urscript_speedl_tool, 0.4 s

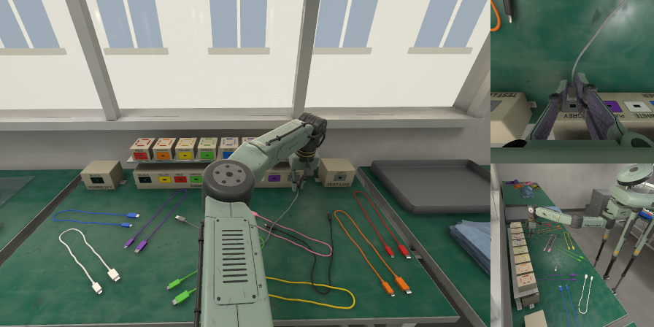R 190 508 654, -1 99 16, -100 0 -2, 14. Base. Camera 568, 0 54 84, 100 0 0

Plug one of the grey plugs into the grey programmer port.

speedl(in_tool([-0.033, 0.007, 0.005, 0.00, 0.00, 0.00]), a=5)
rq_move(255)
set_base([0.000, 0.000, 0.000])
